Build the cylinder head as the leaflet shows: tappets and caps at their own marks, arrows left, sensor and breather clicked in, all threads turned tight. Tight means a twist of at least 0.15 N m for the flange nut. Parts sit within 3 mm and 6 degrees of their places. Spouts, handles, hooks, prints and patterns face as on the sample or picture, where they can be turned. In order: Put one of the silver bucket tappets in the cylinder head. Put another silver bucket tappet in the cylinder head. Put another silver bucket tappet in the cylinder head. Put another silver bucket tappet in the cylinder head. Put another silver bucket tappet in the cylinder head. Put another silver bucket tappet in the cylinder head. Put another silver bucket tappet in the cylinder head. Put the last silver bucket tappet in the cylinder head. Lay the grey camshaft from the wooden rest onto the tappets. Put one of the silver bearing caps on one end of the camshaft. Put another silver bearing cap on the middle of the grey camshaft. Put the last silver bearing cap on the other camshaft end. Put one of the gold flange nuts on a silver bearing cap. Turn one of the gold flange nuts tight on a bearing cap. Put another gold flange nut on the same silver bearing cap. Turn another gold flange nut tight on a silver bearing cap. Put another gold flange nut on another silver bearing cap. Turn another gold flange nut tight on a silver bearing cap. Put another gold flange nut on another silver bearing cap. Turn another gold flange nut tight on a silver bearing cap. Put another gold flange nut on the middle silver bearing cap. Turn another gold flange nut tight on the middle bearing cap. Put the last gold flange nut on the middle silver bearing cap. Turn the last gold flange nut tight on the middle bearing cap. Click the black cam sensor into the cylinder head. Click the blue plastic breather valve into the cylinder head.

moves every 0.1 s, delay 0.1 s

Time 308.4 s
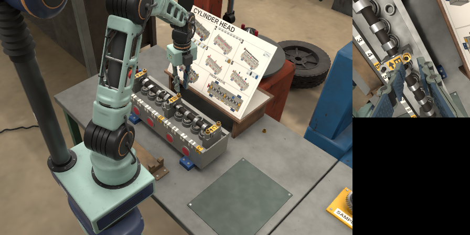C546 R503721506500600500586500550026e472602441

R544489488503510502500
R549492487504512502500
R552494485505512502500
R550495485504512501500
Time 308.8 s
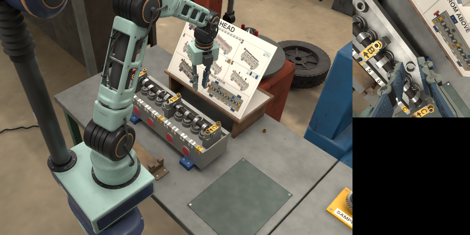C546 R521715502497600505593500537026e477602438

R551495485504512501500
R551494486505512501500
R551494485505512500500
R552494485505512500500
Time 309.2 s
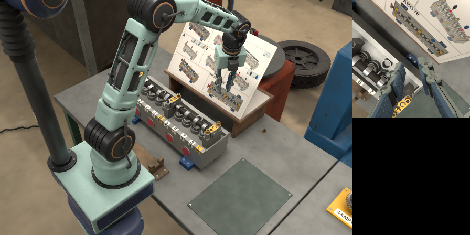C546 R546712495496599514598501518026e485604437

R551495486505512500500
R552495486504512500500
R551494486504512499500
R550495486505512499500
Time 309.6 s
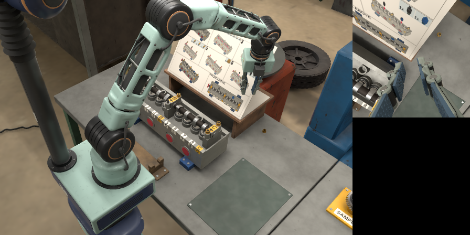C546 R568710489499598520600501500026e496609436

R546498488505511499500
R541503491504510499500
R530513497503507499500
R520524502502505499500
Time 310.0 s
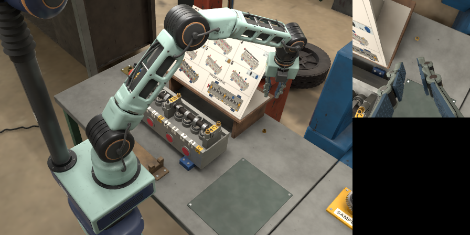C546 R587710485503596526599501485025e506616436

R512536508
R506545512
R503551514
R503551515
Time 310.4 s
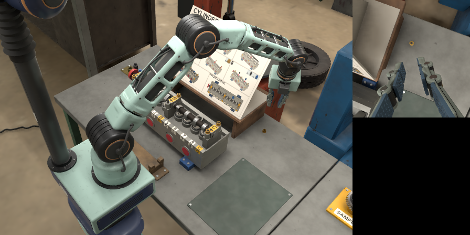C546 R592726488504596527598501482025e513624439

R503551515
R503551514
R503551514
R502550515
